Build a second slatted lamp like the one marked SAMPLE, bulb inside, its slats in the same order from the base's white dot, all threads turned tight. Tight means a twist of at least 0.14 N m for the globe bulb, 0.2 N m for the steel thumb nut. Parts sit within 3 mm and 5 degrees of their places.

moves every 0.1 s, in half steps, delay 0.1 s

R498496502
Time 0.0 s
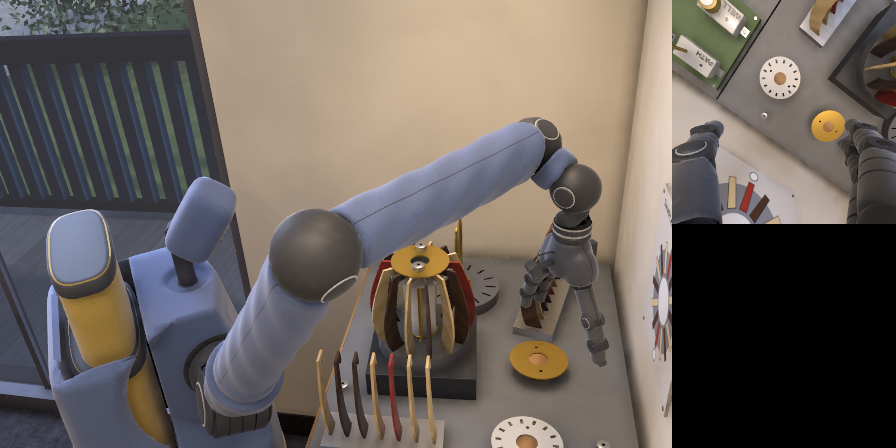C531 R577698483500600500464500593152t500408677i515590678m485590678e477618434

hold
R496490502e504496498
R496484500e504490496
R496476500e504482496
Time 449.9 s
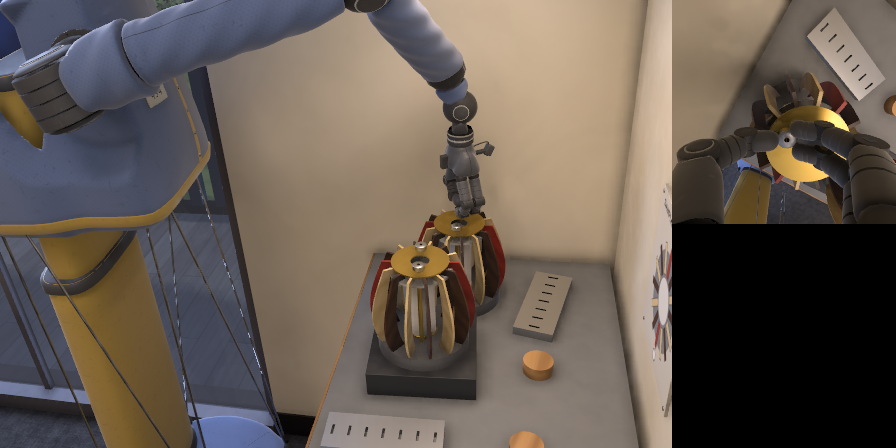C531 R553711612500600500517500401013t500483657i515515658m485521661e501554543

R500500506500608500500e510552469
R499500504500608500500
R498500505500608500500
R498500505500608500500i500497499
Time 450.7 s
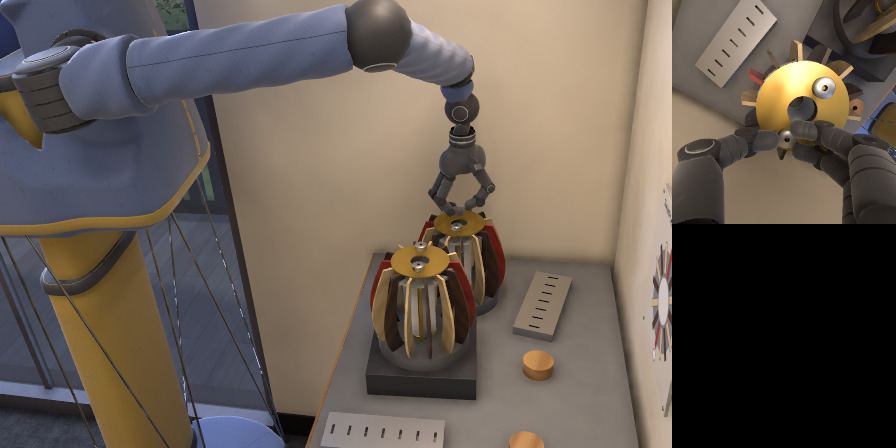C531 R553711611500600500401500486012t500483657i515516659m485521661e504575528

R500500506500602500500
R500500506500602500500
R500500506499604498500
R500500506499602498500
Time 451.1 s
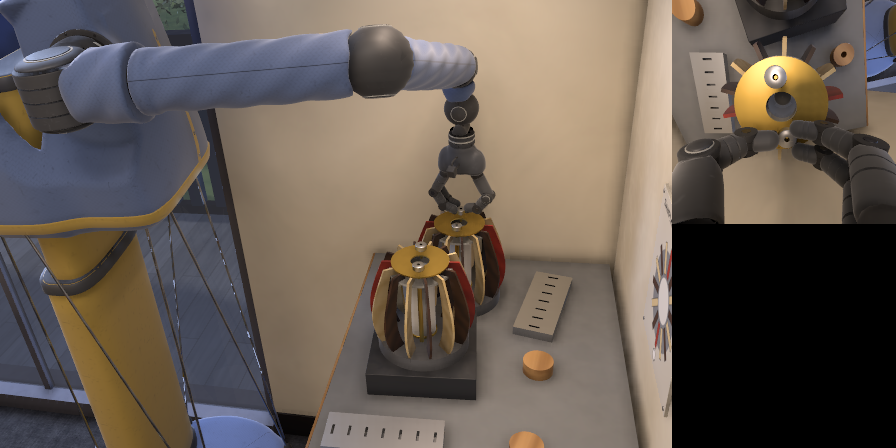C531 R553711610500600500418500558012t500483657i515515659m485520661e504585523

R500500506500604500500
R500500506502602499500e500532494
R502500506500600500500
R502500506500600500500
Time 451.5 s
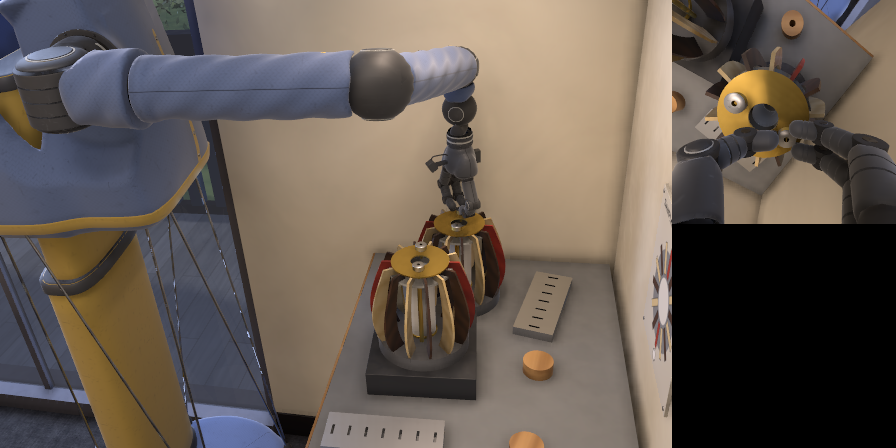C531 R552711611501600500480500598012t500482657i515515659m485520661e503593520

R502500506500598500500
R501500504500598500500
R501500504500598500500e498528501
R501500502500598500500
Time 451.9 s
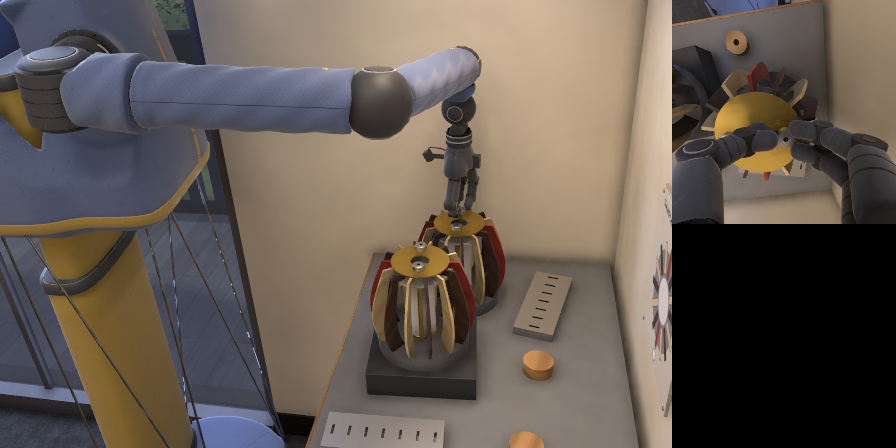C531 R551711611500600500551500586013t500482657i515514659m485519661e503601519

R501500502500598500500
R501500502500596500500
R501500502499566498500
R500500500
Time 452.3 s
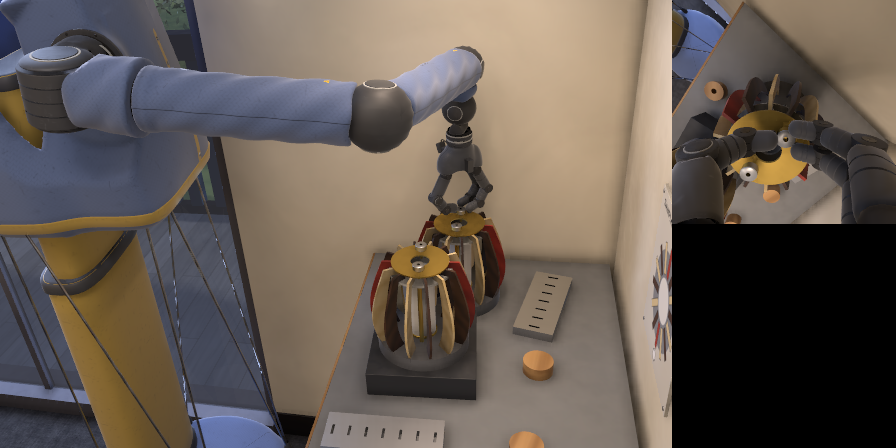C531 R552711612500600500594500533013t500482657i515514659m485519661e502607518

R500500500500504500500
hold
R499498503
hold
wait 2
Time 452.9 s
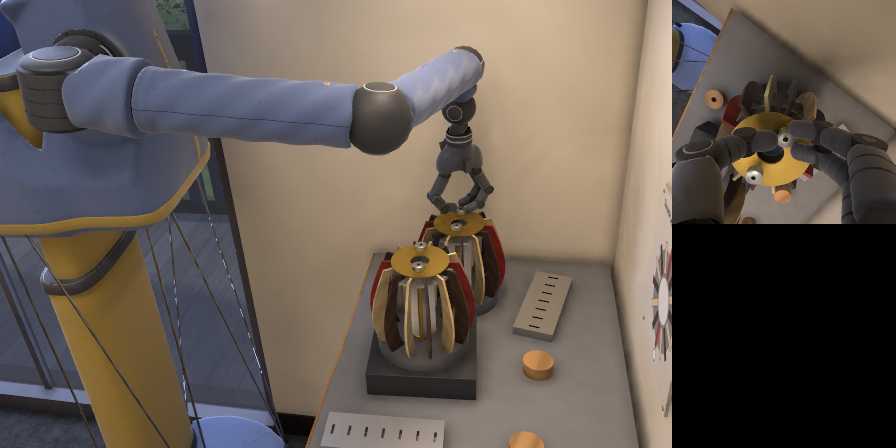C531 R552711612500600500596500528013t500482657i515514659m485519661e502608519

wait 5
R498498501500492500500t500502499i500499499m500497498e500494500
R499500498500482500500t500501500i500499500m500499500e502478499
R499498498500462500500t500498500i500501500m500501500
R499494498499442498500t500497500i500503500m500503500
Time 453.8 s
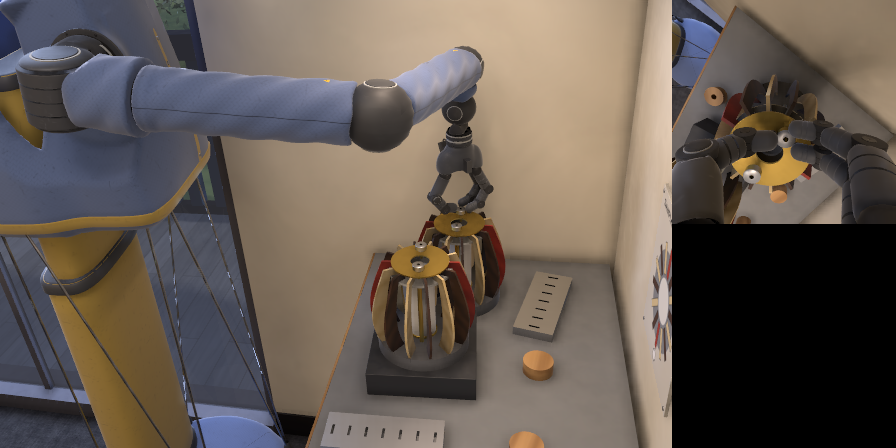C531 R552711612500600500594500534013t500482657i515514659m485519661e502605519

R501492497500422500500t500496500i500504500m500505500
R502490499500406500500i500504500
R501492502500400500500i500502499e502462506
R499496503500400500500i500503500
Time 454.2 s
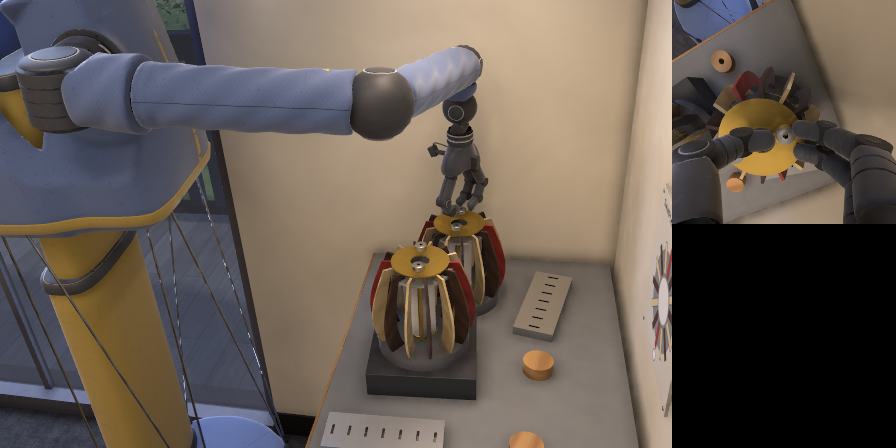C531 R552710611500600500562500578020t500478657i515519659m485523661e503600518

R501496502500400500500t500499501
R501498504500400500500t500499501i500503501m500499499
R501496504499400498500t500499501e505466513
R501496504500400500500t500499501
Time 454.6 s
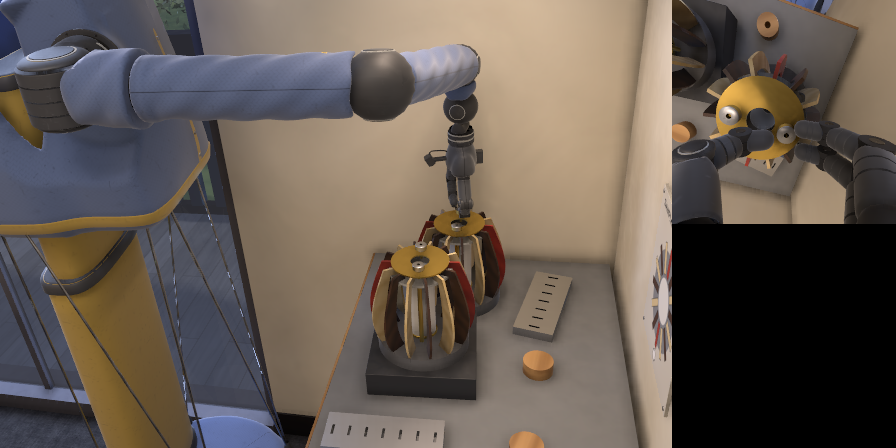C531 R553710611500600500492500600023t500477658i515521659m485524661e503593520

R501496504500400500500
R499498504500400500500e502462523
R499498504499400498500
R499496504499398498500
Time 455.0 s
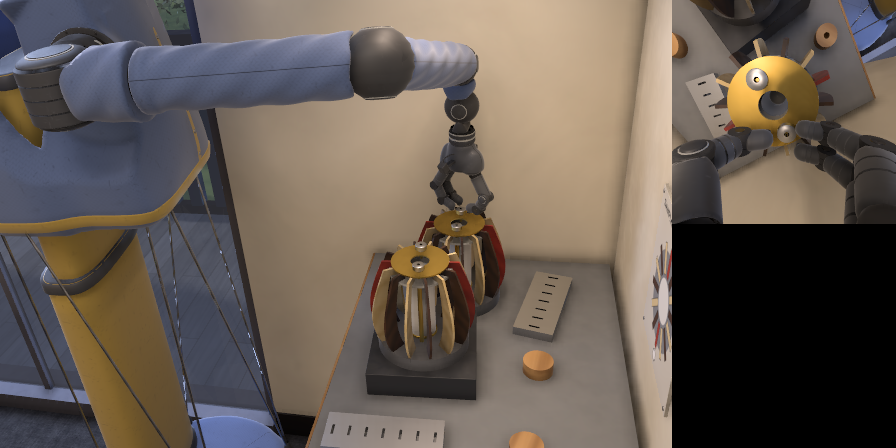C531 R553710611500600500426500567025t500476659i515523660m485523660e504584523

R500496506500396500500
R500498506500396500500
R499498504500396500500e498458530
R496496506498396501500
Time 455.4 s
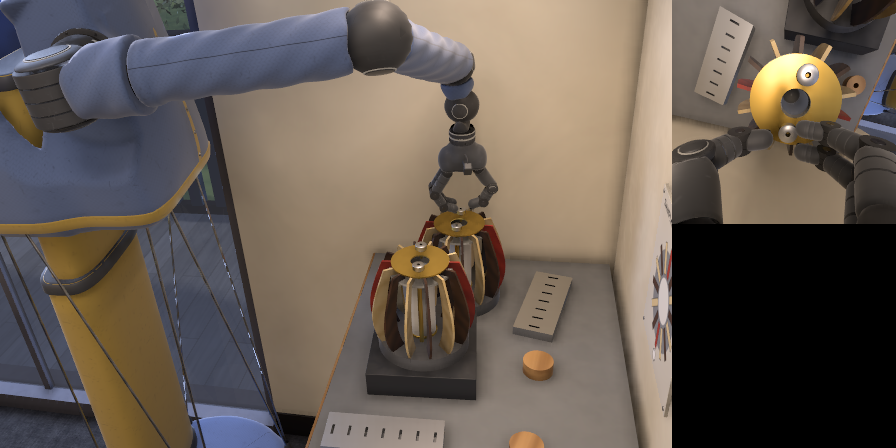C531 R554710612500600500400500496025t500476659i515523660m485523660e504575527

R496494506499394498500
R495496504500396500500
R495498504500394500500e494456536
R497498503500392500500
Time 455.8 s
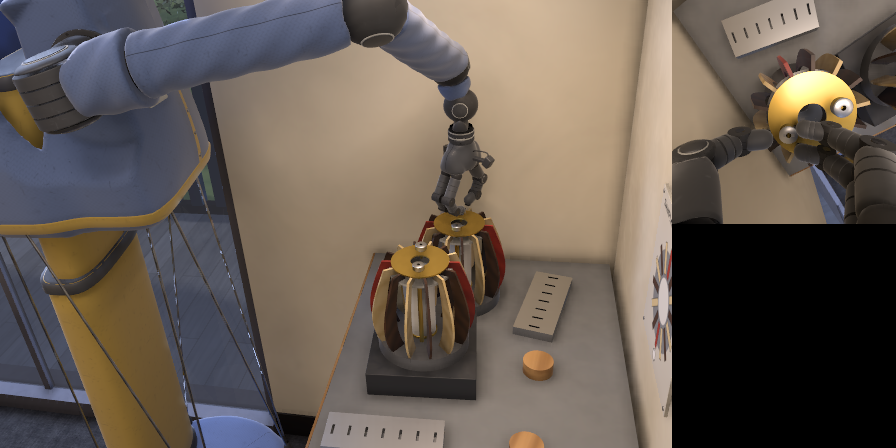C531 R553710612500600500432500426025t500476659i515523660m485523660e503565534

R495496504500390500500
R492498503500390500500
R494498502500390500500
R496500501500390500500
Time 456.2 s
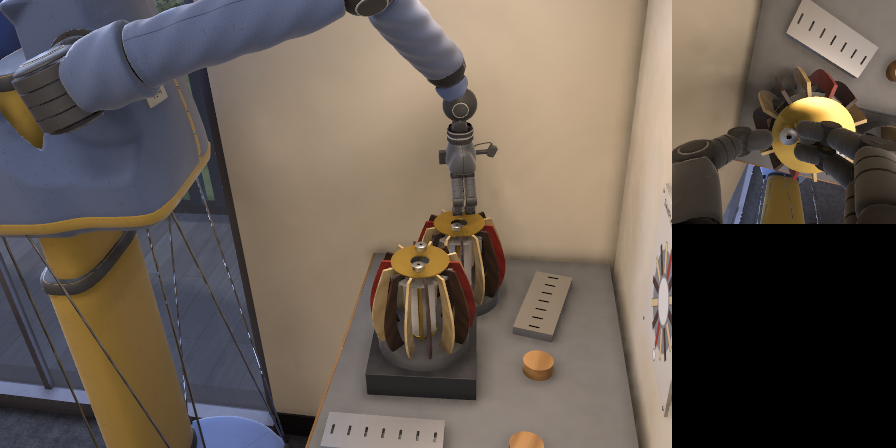C531 R552710613500600500508500400025t500476659i515523660m485523660e500554543

R496502501500390500500e488466555
R496504499500390500500
R496504501500414500500
R496502501500460500500
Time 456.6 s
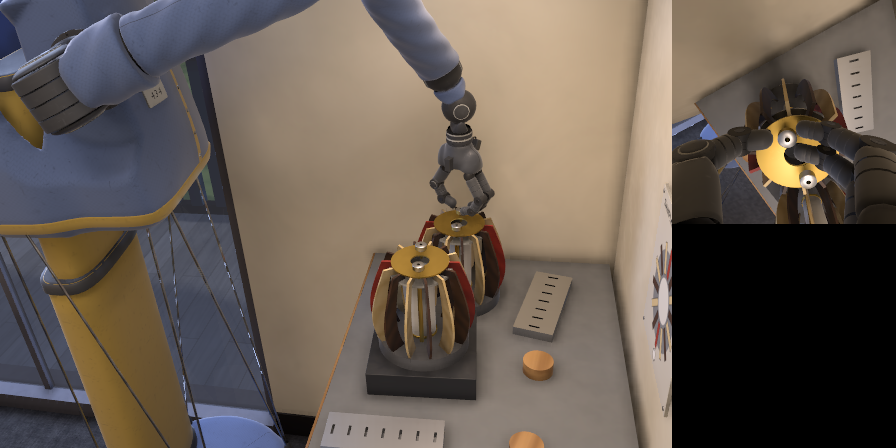C531 R552711612500600500578500438025t500476659i515523660m485523660e497545554

R500498500
R500498500500500500500
R498498501
hold
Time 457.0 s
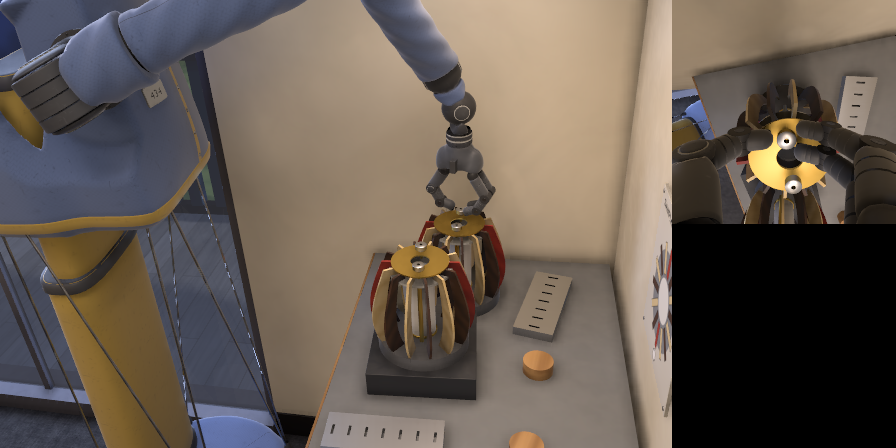C531 R552712612500600500588500453025t500476659i515523660m485523660e497544556

Rt500505500i500495500m500495500
R499496503499504498500e507516489
R499496503500508500500t500505500i500495500m500495500e509520482
R499498503500510500500t500503500i500495500m500500499
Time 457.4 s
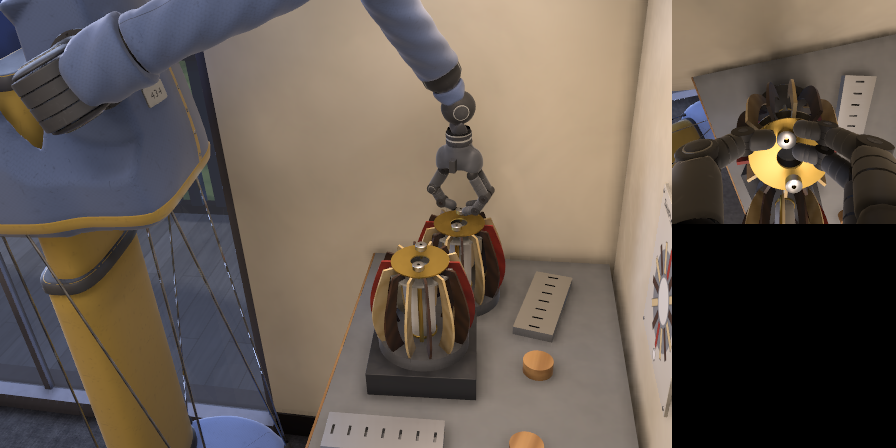C531 R552712612501600500587499451018t500480659i515519660m485521661e497544555

R497498503500522500500t500503500m500501499
R497498503500542500500t500498500i500501500m500498499
R499498503500566500500t500500498i500500499m500496499
R499500504500590500500m500495499
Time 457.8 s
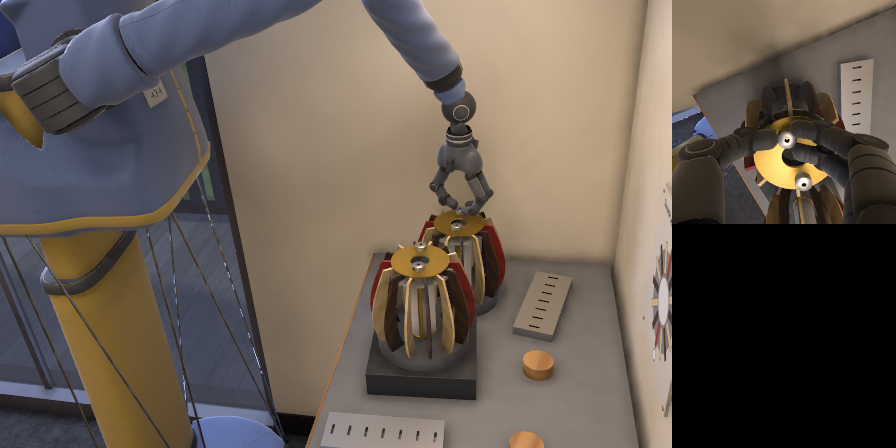C531 R552711612500600500573500432016t500481659i515516660m485522660e498547551

R499500504502604499500t500503498i500498499m500494498
R499500504500608500500i500498499
R499500504500586500500i500497499
R498498505500544500500t500502499m500493497
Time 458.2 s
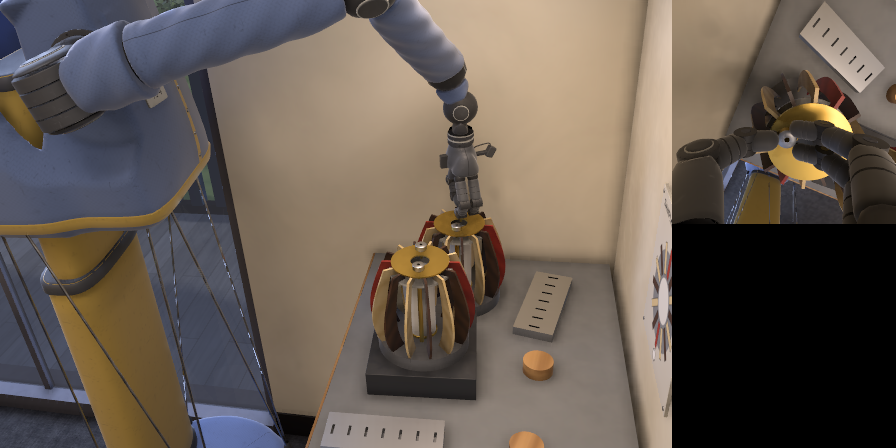C531 R553712612500600500508500400013t500482657i515515659m485521661e501556541

Rt500503499
Ri500497499m500492497
R499498503500500500500
Rt500504499
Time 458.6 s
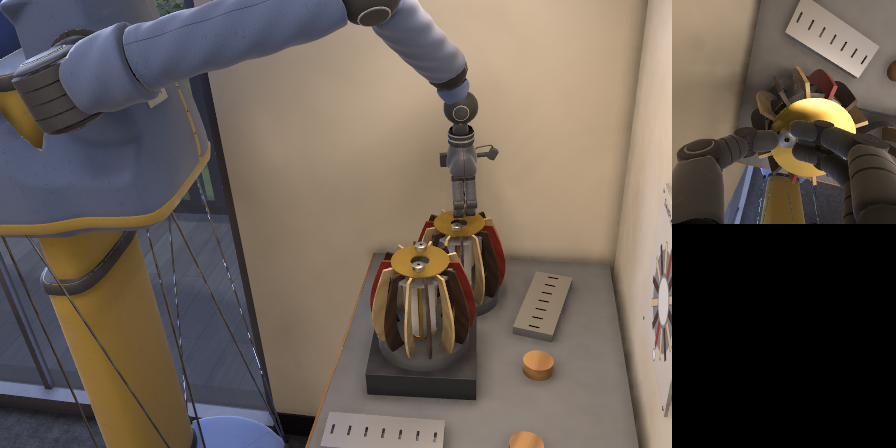C531 R553712612500600500497500400013t500482657i515515659m485521661e502559539

hold
R497498503
Rt500504498
hold
R497498503500494500500t500502500i500499500m500497499
R497498503500486500500t500499500i500501500m500501500e504516499
R497496503500468500500t500498500i500502500m500502500e506528487
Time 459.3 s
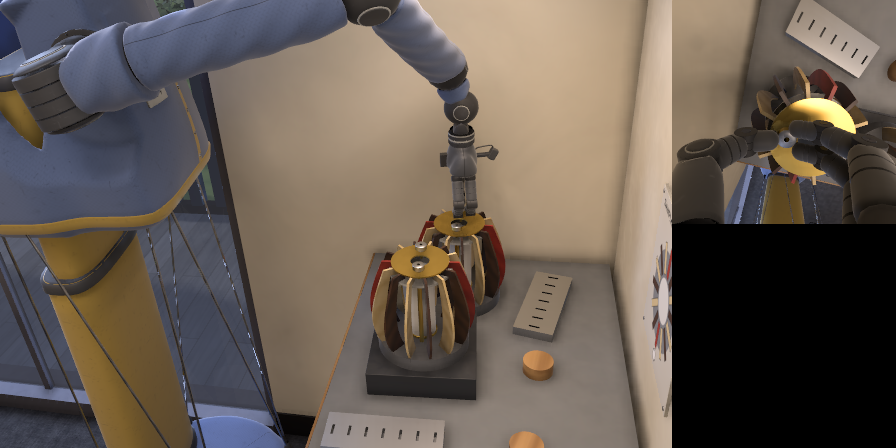C531 R553711612500600500498500400013t500483657i515515659m485521661e502558539

R496494501499448498500t500496500i500503500m500503500e505526485
R496492501499432498500t500495500i500504500m500504500
R496492501500420500500i500506500m500502499
R496494501498414501500t500497500m500500499
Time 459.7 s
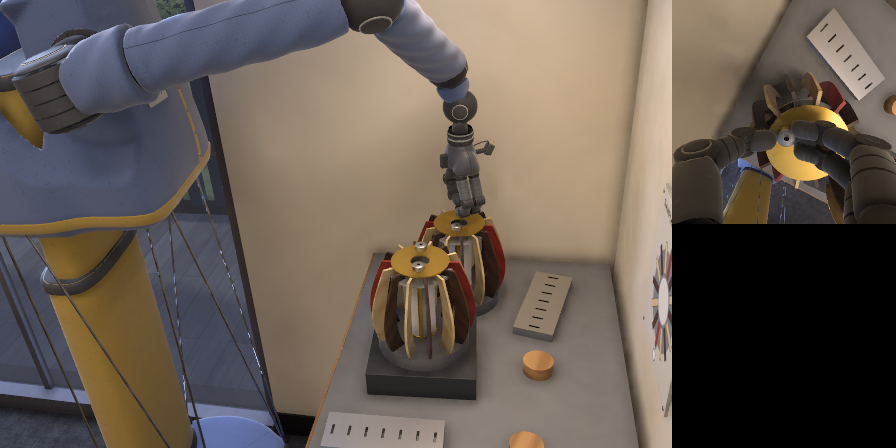C531 R553711612500600500533500406019t500479658i515518659m485524661e502560537

R496498501498414501500t500498501i500503501
R496502501500414500500
R497504499500416500500m500499500
R497504499500440500500
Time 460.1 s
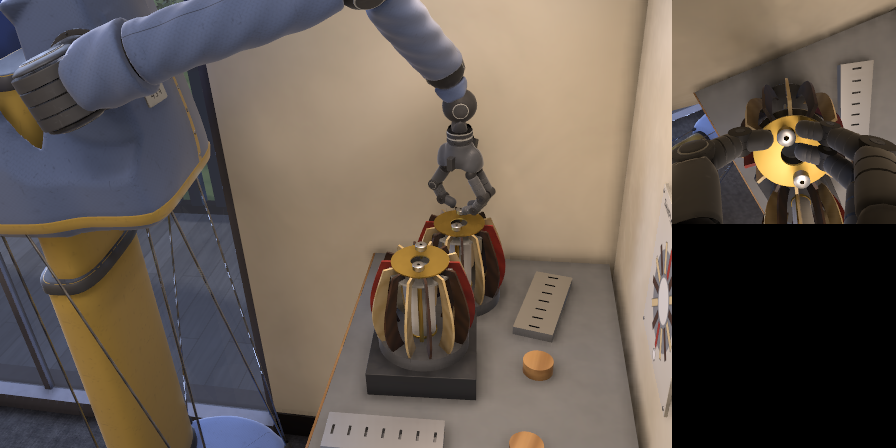C531 R552711612500600500583500445025t500476658i515522660m485524660e500552544

R498500501500474500500
hold
hold
Rt500505500i500495500m500495500
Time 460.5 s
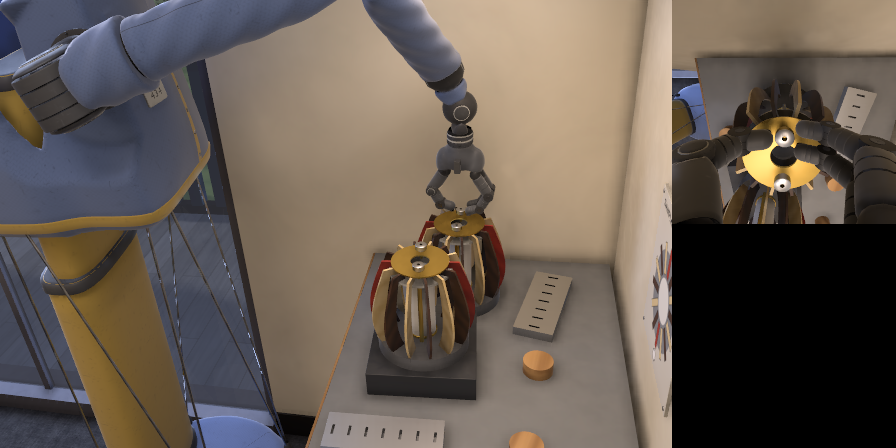C531 R552711612500600500595500470025t500476658i515523660m485523660e499550547

R497498503500504500500
R497498503500510500500i500495500m500495500
R499498503500516500500t500503500i500495500m500495500
R499498503500534500500t500499499i500499499m500499499
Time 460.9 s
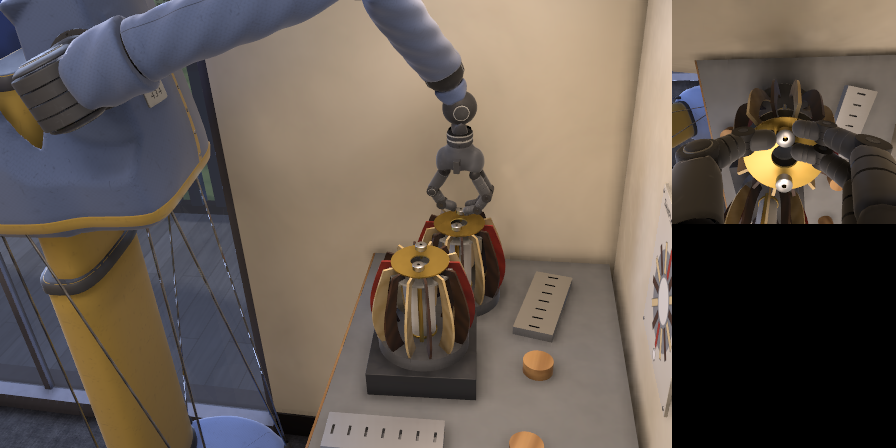C531 R552712612500600500594500466016t500480659i515518660m485519660e499550547

R499498503500554500500t500501498i500499498m500498498
R499498503500576500500
R499498504499594498500t500504499i500497499m500495498
R501498504499604498500t500504499
